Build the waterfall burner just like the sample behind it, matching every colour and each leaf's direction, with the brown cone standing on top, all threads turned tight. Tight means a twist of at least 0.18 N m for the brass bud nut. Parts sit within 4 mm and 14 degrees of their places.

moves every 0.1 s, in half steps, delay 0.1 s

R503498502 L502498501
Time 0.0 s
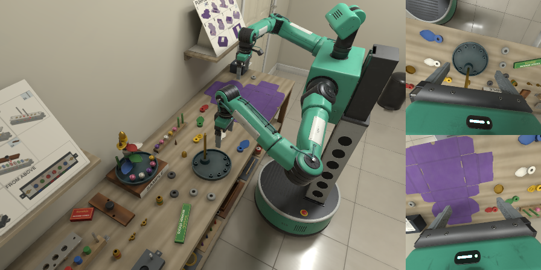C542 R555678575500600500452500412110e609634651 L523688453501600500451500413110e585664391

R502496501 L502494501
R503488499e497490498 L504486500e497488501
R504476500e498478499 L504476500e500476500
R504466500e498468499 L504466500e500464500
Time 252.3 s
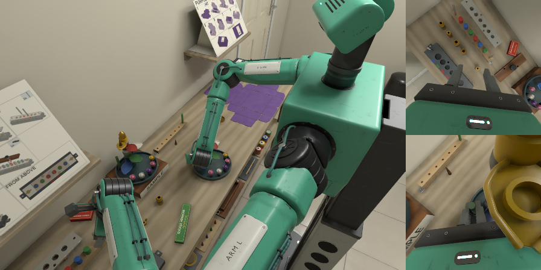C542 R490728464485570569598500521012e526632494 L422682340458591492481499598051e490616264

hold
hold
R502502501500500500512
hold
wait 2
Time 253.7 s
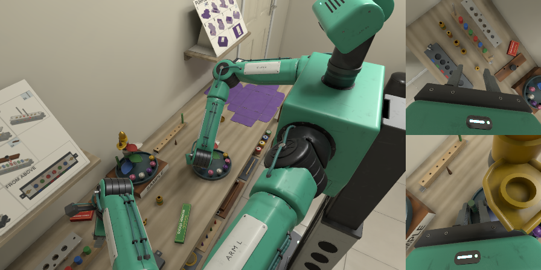C542 R490726461485570569598500521024e526632493 L422682340458591492481499598051e490616264

R501468475
R501468475
R491468481500502500505
R474470489500504500500e490484485
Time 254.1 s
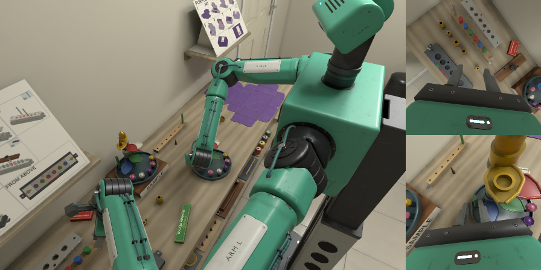C542 R490720456485570570598500521024e524629491 L422682340458591492481499598051e490616264

R461472496500504500506e490482485
R459472499500506500500e490482485
R457474519499508502503
R454480552499510502500
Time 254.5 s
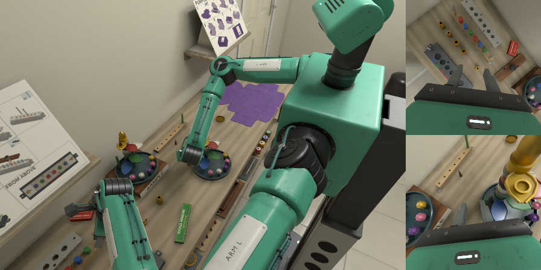C542 R481714455488570570599500517034e522625488 L422682340458591492481499598051e490616264

R459490585500512500500
R472502599500512500500
R480508604500512500500
R483508604500512500500e520498537
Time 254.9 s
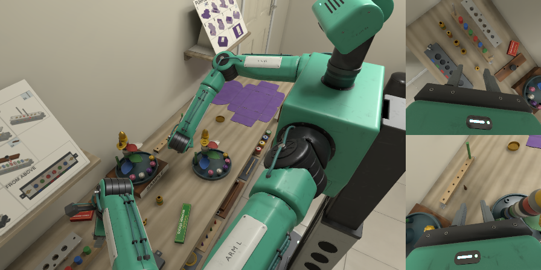C542 R472713473495571571600499508034e524623495 L422682341458591492481499598051e490616264

R485508605499512502500e517498533
R488508607501514503500
R491510606502514501500
R494510605500512500500
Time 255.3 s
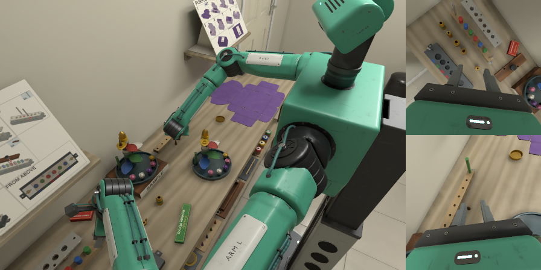C542 R469715496502571571600500497034e529623503 L422682340458591492481499598051e491616264

R500510607500512500500
R504510607499514502500e516512524
R504510595499512502500e511514516
R505508582502510501500e511514509
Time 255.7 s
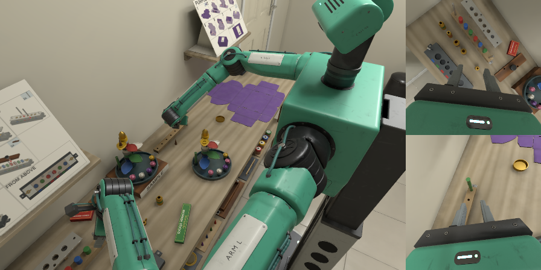C542 R468718520510571570599500487034e534625510 L422682340458591492481499598051e491616264

R506506564502508501500e507514504
R505504547500506500500
R504502533500504500500
R503500523
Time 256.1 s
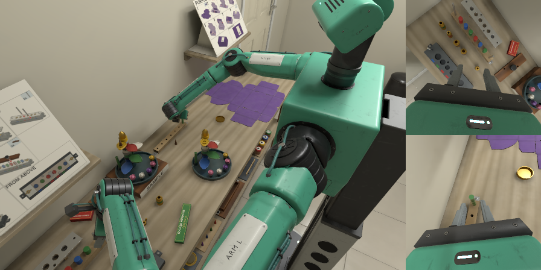C542 R468720533514571569598499481034e536628512 L422682340458591492481499598051e491616264

R503500515499502502500
hold
R503500502
hold
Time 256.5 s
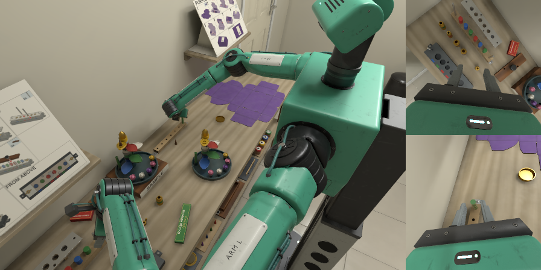C542 R468720535514571569598500480034e537628513 L422682340458591492481499598051e491616264

R503498502
hold
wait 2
R505504507500500500497
R506514517500500500496
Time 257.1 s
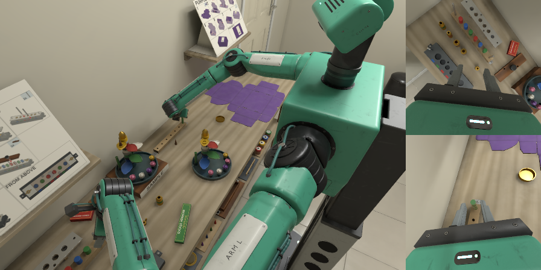C542 R468720536514571569598500480034e537628513 L422682340458591492481499598051e491616264

R507524523500500500497
R508530521
R506528513502500501500
R504524505
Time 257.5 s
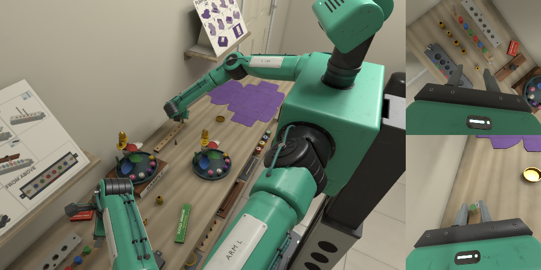C542 R469726540515571569598500480029e538632512 L422682340458591492481499598051e491616264

R503512499
hold
hold
R503498502500500500496
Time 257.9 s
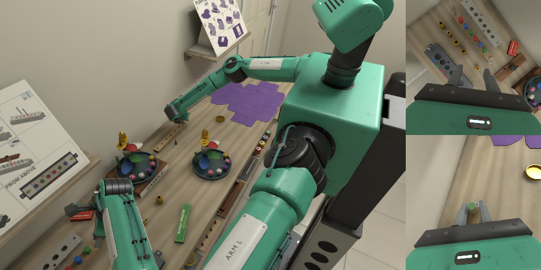C542 R469729540514570570598500480029e537635511 L422682340458591492481499598051e491616264

hold
hold
R503498499500500500496
hold
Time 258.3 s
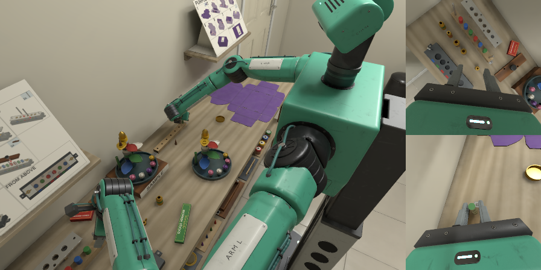C542 R469729540514570570598500480021e537635511 L422682340458591492481499598051e491616264

R502498501500500500496
hold
R504498500499500502496
R504498500
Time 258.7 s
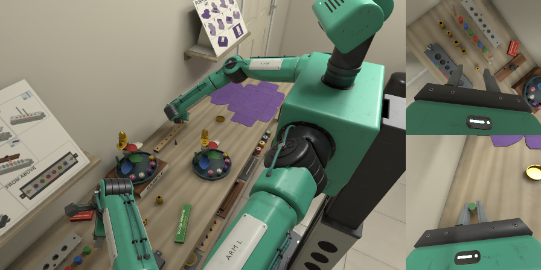C542 R469729540515570570598500480013e537635510 L422682340458591492481499598051e491616264

R503498502500500500497
hold
R503498499500500500497
R503498499500500500497
hold
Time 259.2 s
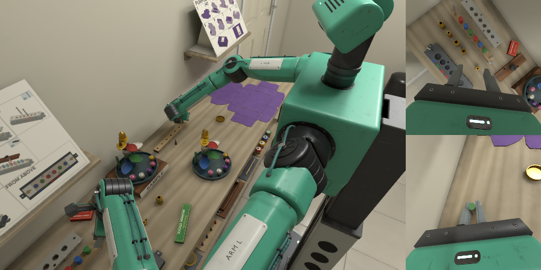C542 R469729540514570569598500480012e538635511 L422682340458591492481499598051e491616264

hold
R503484499500500500497
R503470499
R504454498499504502500e498466511
R508448491499510502500
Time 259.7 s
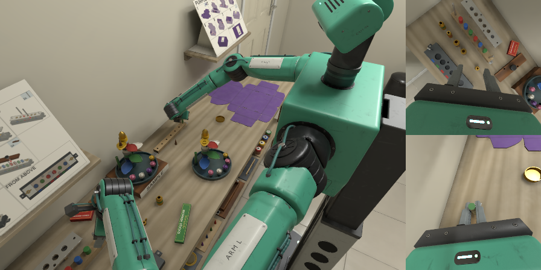C542 R469726540514570570598500480012e538633512 L422682340458591492481499598051e491616264

R516464477500522500500
R524490463501534498500
R525500457500538500500
R525502457500538500500
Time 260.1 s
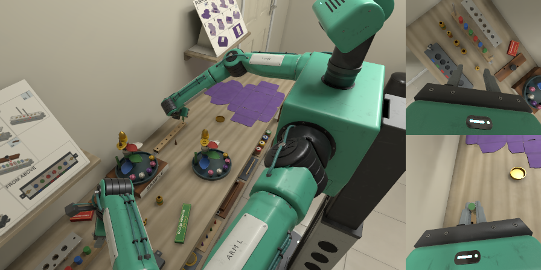C542 R472719535525570566594500465012e536629512 L422682340458591492481499598051e491616264

R527500458500538500500
R526500455500538500500
R525500457500538500500
R524500456500538500500
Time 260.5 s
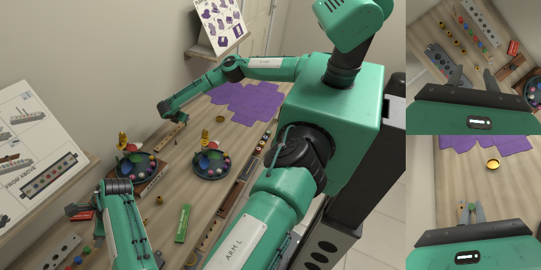C542 R477719525543571557580500440012e534634507 L422682340458591492481499598051e491616264

R525502454498538499500e487516471
R525500454500538500500
R522498455500540500500
R523500453500540500500
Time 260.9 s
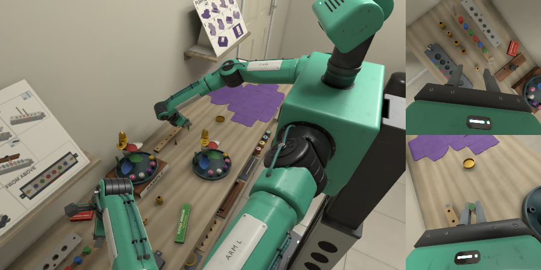C542 R482720515557570542559500419012e533636503 L422682340458591492481499598051e491616264

R525502454500538500500
R523500453500538500500
R522500455500538500500
R522500455498538499500
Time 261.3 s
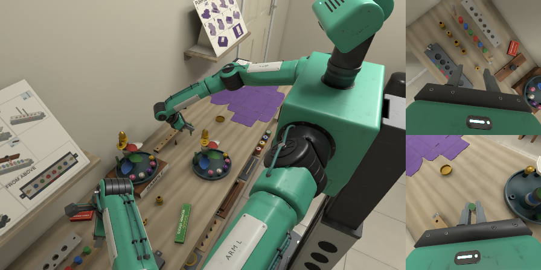C542 R486720505567571523532500405012e533640502 L422682340458591492481499598051e491616264

R520500454497538501500
R519500451500538500500e508508507
R519500451500538500500
R518500453500538500500
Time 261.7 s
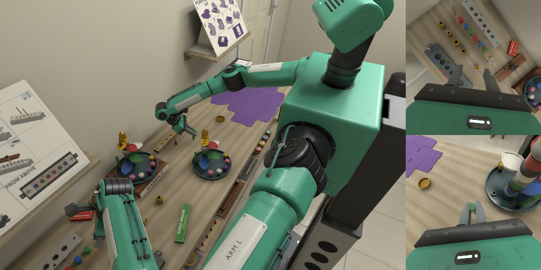C542 R490721495571570503504500400012e536642504 L422682340458591492481499598051e491616264

R516500461500534500500
R514498469500528500500
R510498476497520501500
R510500483497514501500
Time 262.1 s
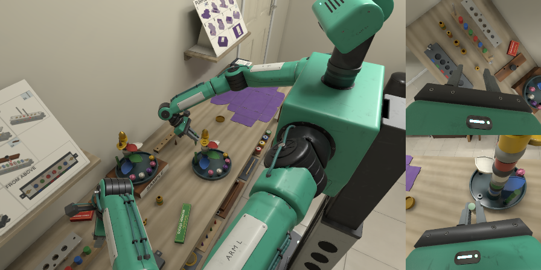C542 R493721486569571486479501402012e540645508 L422682340458591492481499598051e491616264

R507500488500510500500
R505498491500508500500
R505498496
R504498498500502500500
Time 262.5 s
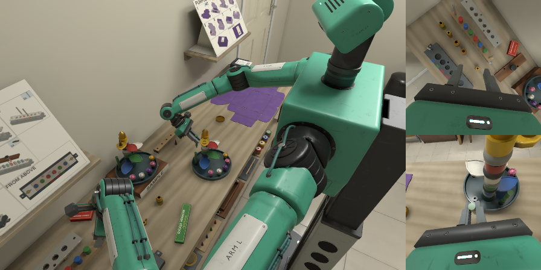C542 R494721482568570479470500404012e542646510 L422682340458591492481499598051e491616264

R503498499
hold
hold
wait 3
R515500497
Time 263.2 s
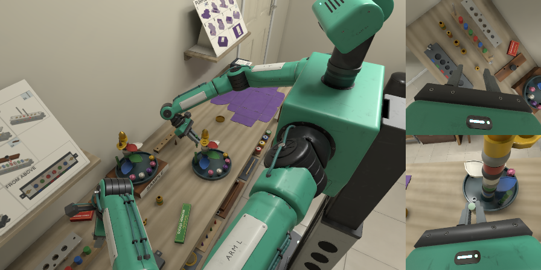C542 R494721482568570479470500405012e542646510 L422682340458591492481499598051e491616264

R530500492
R543502486e526500527
R551504484e529502529
R543504486e523504520
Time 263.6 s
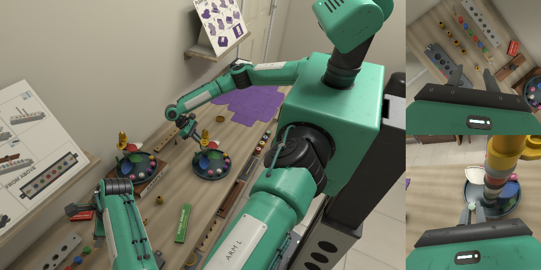C542 R501722480567571479470500405012e546646515 L422682340458591492481499598051e491616264

R528506491
R516510496
R510512499
R507514500
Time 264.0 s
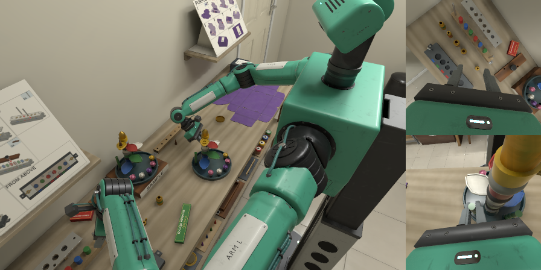C542 R506724478568571479470500405012e550647518 L422682340458591492481499598051e491616264

R504516500
R503516502
R502516501
hold
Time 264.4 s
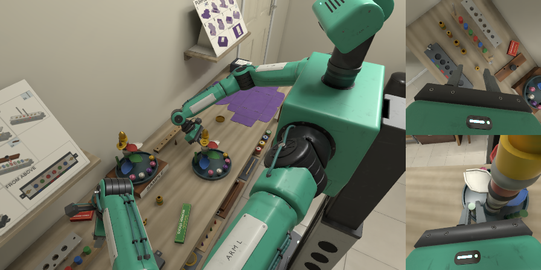C542 R506727478568570478470500405012e550649517 L422682340458591492481499598051e491616264

hold
R503502502
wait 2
R503502502500500500512
hold
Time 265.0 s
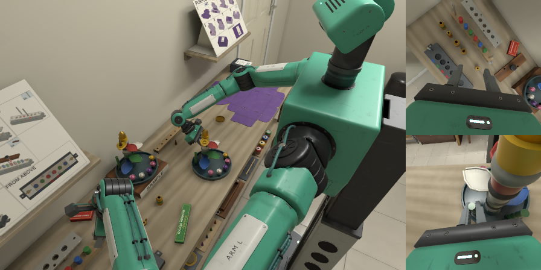C542 R506728478568570478470500405012e550650516 L422682340458591492481499598051e490616264

hold
hold
R499492502
R488482505
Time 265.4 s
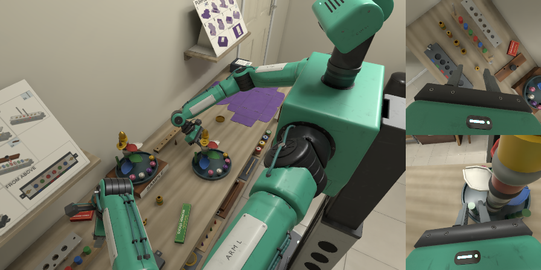C542 R506729478568570478470500405024e550650516 L422682340458591492481499598051e491616264

R473470510501500503500
R459458515501498503500
R454462519501490505500
R457480521504480514500
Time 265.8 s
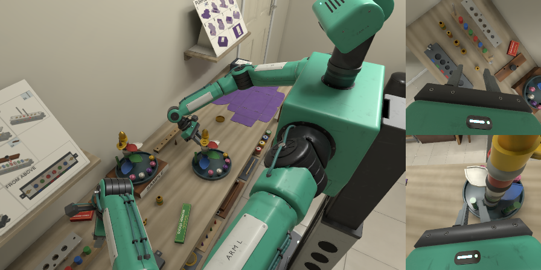C542 R500723480567571479470500405024e547647515 L422682340458591492481499598051e491616264

R465498521503472518503
R469506521504470521500e478480487
R471510522502470520500
R469508521502470520500
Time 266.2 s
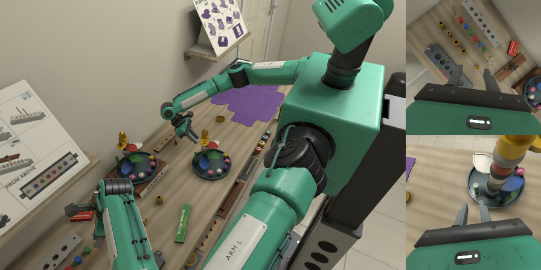C542 R491721485561579493488500401027e542643512 L422682340458591492481499598051e491616264

R467510520501470522500
R466508519500472521500
R468508518498472520500
R468508518498470520500
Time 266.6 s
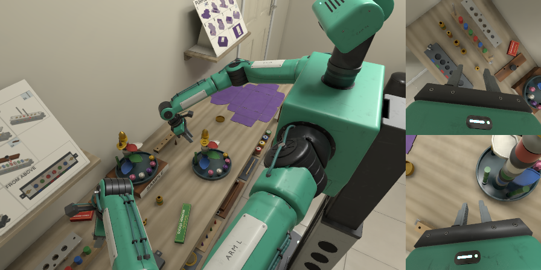C542 R483724489549587505511500401027e540640511 L422682340458591492481499598051e491616264

R468508518495470520503
R467506517495470520500
R468506516493472519500
R468508516493472519500e500494504
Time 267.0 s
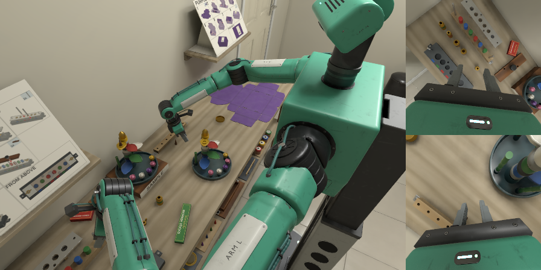C542 R475726493533594512533500406030e541639513 L422682340458591492481499598051e491616264

R468508516492470518500
R469506514490470517500
R471506513491474516500
R477504512492478514500
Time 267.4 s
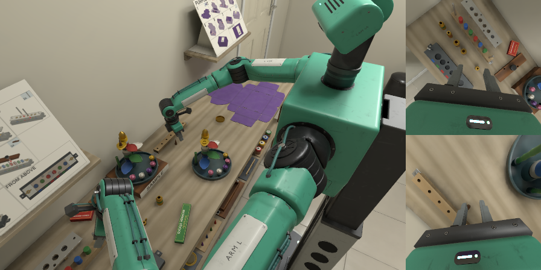C542 R468728496518598511553499415030e542638514 L422682340458591492481499598051e491616264

R483502509493482512500
R487502506495488509500
R491502504497492505500
R495500501498494503500
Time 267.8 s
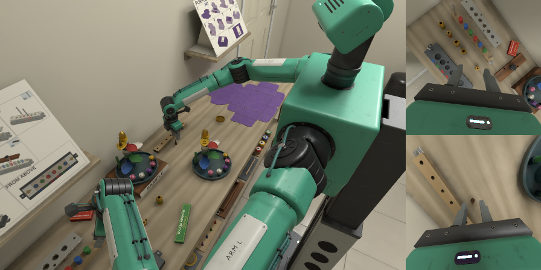C542 R463729498509599507565500424030e543639515 L422682340458591492481499598051e491616264

R499498502498496503500
R502498501
hold
hold
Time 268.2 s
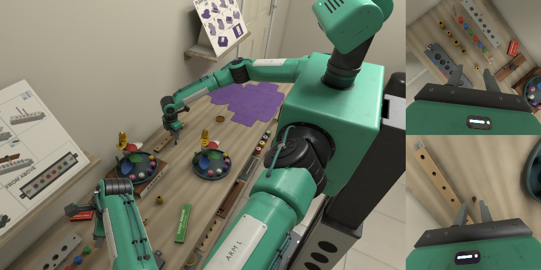C542 R462729498506600506567500426030e543640516 L422682340458591492481499598051e491616264

hold
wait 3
R503510502e493502484 Le495494504
R504522500500500500497
R504532498
